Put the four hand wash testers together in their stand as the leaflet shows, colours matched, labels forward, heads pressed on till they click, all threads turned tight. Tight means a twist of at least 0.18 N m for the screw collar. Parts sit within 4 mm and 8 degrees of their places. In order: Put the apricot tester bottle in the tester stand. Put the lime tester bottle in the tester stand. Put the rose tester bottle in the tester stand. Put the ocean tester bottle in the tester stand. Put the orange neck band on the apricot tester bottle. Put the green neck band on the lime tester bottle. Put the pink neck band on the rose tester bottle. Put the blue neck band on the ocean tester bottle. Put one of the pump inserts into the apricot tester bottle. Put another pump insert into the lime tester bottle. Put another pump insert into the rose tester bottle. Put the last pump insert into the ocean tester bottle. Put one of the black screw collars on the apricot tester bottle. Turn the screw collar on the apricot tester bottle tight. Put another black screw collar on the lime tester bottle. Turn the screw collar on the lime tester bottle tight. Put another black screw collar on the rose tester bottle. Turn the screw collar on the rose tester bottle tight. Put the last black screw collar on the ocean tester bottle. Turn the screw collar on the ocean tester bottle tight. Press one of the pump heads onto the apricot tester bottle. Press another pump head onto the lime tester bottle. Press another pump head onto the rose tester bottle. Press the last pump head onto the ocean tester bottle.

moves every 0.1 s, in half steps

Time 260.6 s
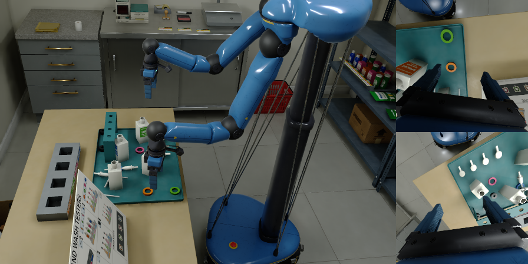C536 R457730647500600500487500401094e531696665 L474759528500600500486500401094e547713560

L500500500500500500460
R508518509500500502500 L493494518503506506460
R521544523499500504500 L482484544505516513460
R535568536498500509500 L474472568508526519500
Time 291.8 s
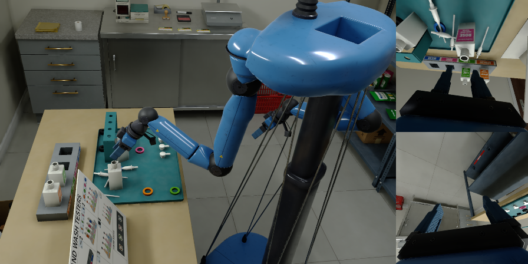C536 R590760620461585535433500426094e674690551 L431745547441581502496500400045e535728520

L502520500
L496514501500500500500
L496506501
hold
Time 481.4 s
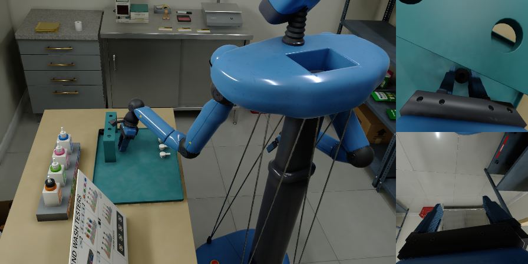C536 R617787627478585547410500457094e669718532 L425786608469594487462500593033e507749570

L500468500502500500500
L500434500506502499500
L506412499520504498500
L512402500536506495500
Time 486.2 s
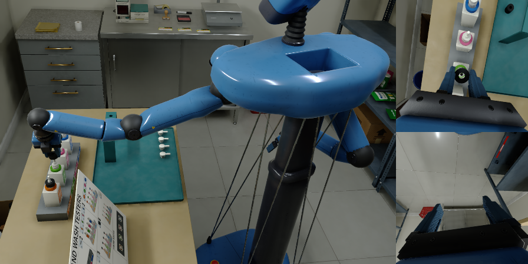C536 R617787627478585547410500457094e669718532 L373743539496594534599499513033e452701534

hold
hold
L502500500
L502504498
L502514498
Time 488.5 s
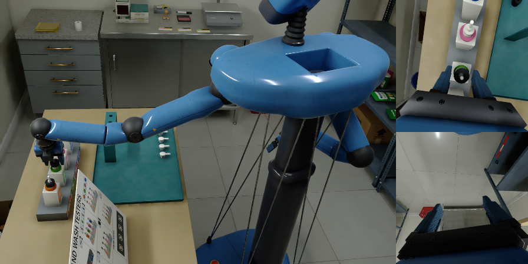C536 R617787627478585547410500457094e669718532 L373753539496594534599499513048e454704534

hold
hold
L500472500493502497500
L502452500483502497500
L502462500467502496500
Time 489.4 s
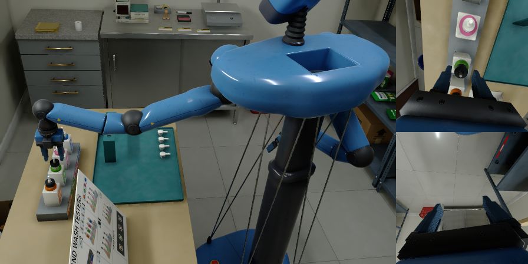C536 R617787627478585547410500457094e669718532 L373748538500600504599499511048e452703543

L499528496
L502516498
hold
L500500502
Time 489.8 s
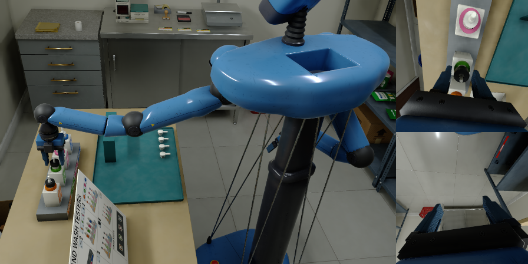C536 R617787627478585547410500457094e669718532 L373753538500600500599500511048e452704544

hold
hold
hold
L500500500500500500460
L500500500500500500460
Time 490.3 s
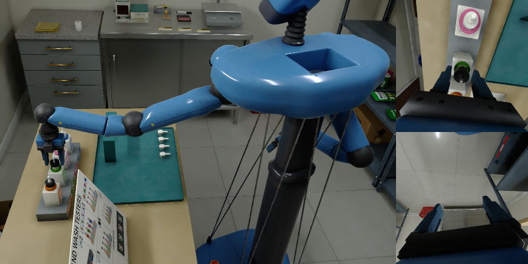C536 R617787627478585547410500457094e669718532 L373753538500600500599500511048e452704544

L500498500500500500460
hold
L500500500500500500462
hold
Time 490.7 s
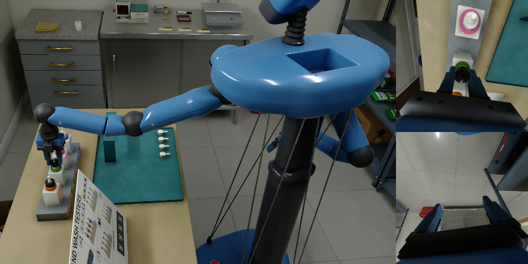C536 R617787627478585547410500457094e669718532 L373753538500600500599500511033e452704544

L500500500500506500500
L502500500500544500500
L502500500500586500500
L500500500500604500500
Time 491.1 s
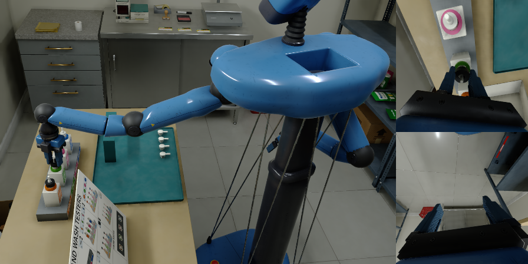C536 R617787627478585547410500457094e669718532 L373753538500600500597500477032e453705544

L500500498500606500500
L500500498500606500500
L500500498500606502500
L498500498500606502500
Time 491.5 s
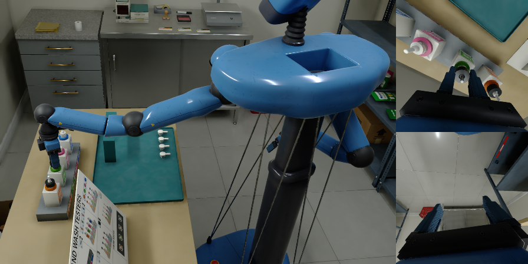C536 R617787627478585547410500457094e669718532 L373753537500600500541500409032e452704544

L498500500500606502500
L498500500500606502500
L498500500500606500500
L498500500500606500500
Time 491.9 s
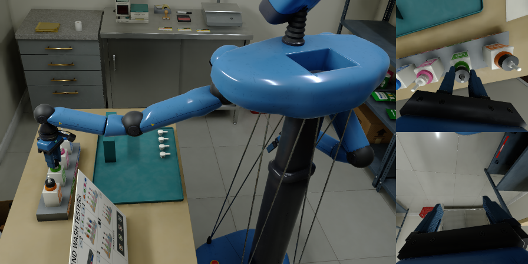C536 R617787627478585547410500457094e669718532 L373753537500600500461500408032e452704544

L498500502502606502500
L498500502502606502500
L498500502500606500500
L500502502500606500500
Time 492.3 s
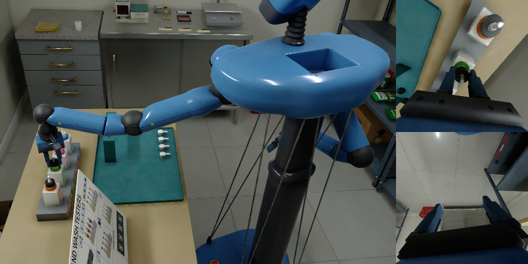C536 R617787627478585547410500457094e669718532 L373753538500600501410500456032e452703543

L500502502500608502500
L500502502500606502500
L498502502500606500500
L498500502500606500500
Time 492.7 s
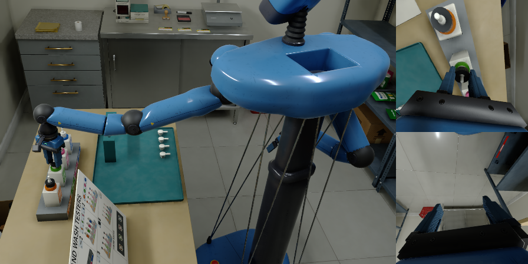C536 R617787627478585547410500457094e669718532 L373754538500600501407500536032e452703544

L498502502502606502500
L500502502502606502500
L500502502500598502500
L498500502500560502500
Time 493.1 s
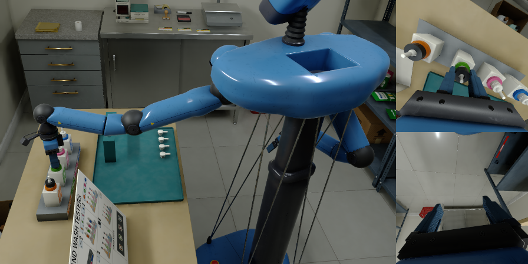C536 R617787627478585547410500457094e669718532 L373754538501600500465500594032e452703544

L498500502502522502500
hold
hold
L498500502502498502512
hold
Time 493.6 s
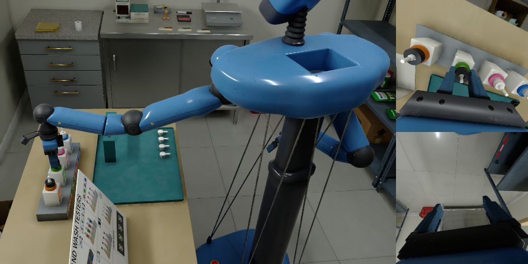C536 R617787627478585547410500457094e669718532 L373754538501600500469500595032e452703544

hold
hold
hold
L502500498500500500500
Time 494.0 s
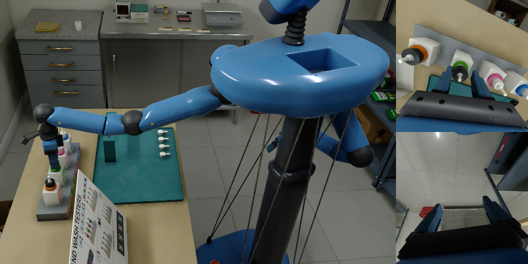C536 R617787627478585547410500457094e669718532 L373754538500600501469499595044e452703544

L502500498500492500500
L500500500500456500500
L500500500500416500500
L500498500500400500500
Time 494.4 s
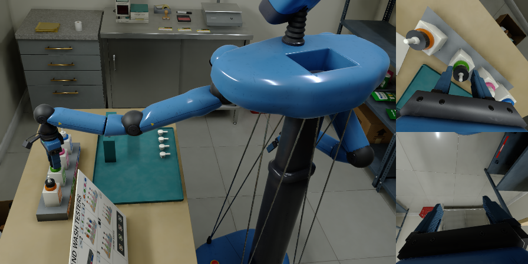C536 R617787627478585547410500457094e669718532 L373754538500600501431499573044e452704544

L500498500498396500500
L500500500498396500500
L500500500500396500500
L500498500500396500500
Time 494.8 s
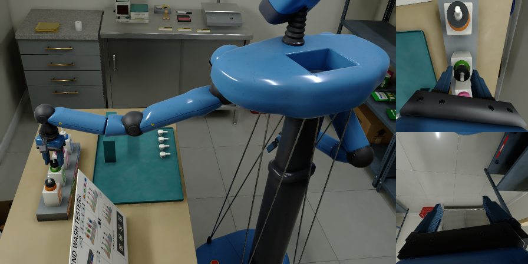C536 R617787627478585547410500457094e669718532 L373754538499600500401499511044e452704544

L500498500500396500500
L500500500500396498500
L502500500500396498500
L502498500498396500500
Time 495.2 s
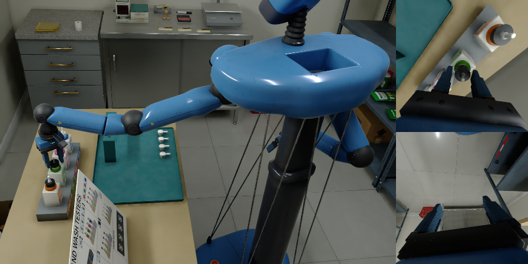C536 R617787627478585547410500457094e669718532 L373754538500600499430500429044e452703544

L502500500498396500500
L500500500500396500500
L500500498500398500500
L500500498500398500500
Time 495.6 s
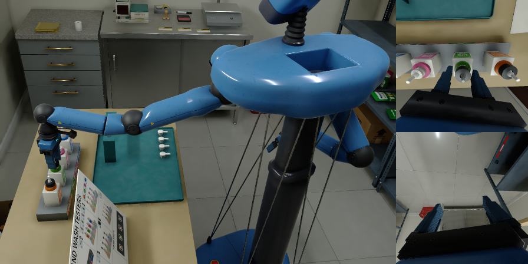C536 R617787627478585547410500457094e669718532 L373754538501600499492499400044e452703544

L500500500500396500500
L502498500500396500500
L502498500498396500500
L500500500498396500500
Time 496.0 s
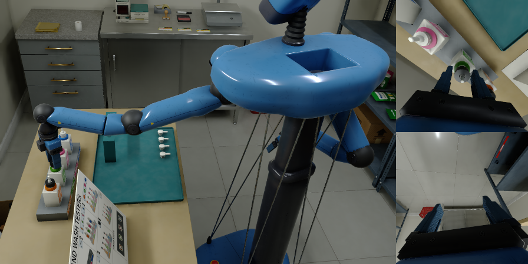C536 R617787627478585547410500457094e669718532 L373754538501600499566499425044e452703544

L500500502500396500500
L500500500500396500500
L500500500500396500500
L500498500500396500500
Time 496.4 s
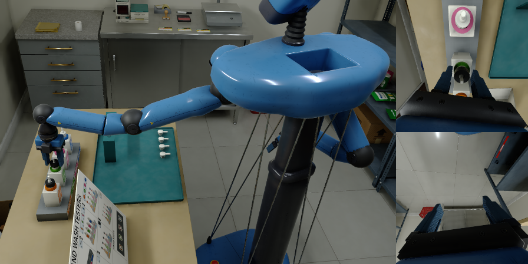C536 R617787627478585547410500457094e669718532 L373754538502600500600498506044e451702544

L500498500500396500500
L500500500500396500500
L500500500498404500500
L500500500498442500500
